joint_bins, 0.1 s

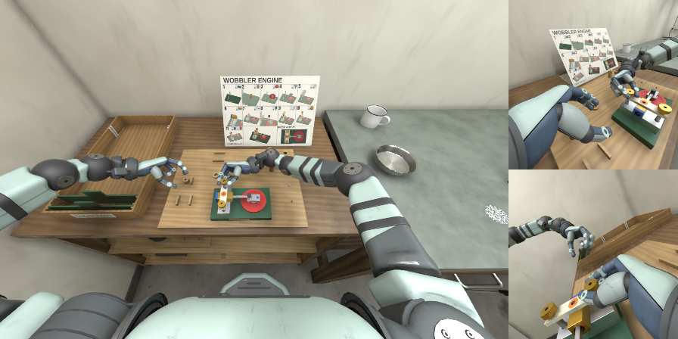R joints 82 12 60 64 -28 -56 -6, 443 112 105, -85 51 -16, 52 86 0, 7, tips 12 22 105, 14 47 106, 5 37 62, -8 34 56. L joints 147 77 22 111 22 -33 -47, 439 245 141, -26 -68 -69, -94 35 0, 44, tips 12 -11 105, 20 -67 105, 5 -68 105, -8 -34 55. Torso joints 751. Base. Head 0 53. Camera 131 2 596, 60 0 -80, 0 -100 0

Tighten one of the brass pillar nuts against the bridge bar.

132 134 124 144 128 150 125 0 130 142 121 131 117 120 128 128 126 128 128 127 128 128 128 128 128 128 128 138 128 128 128 128 128 128 128 128 128 128 128 128 128 128 128 128 128 128
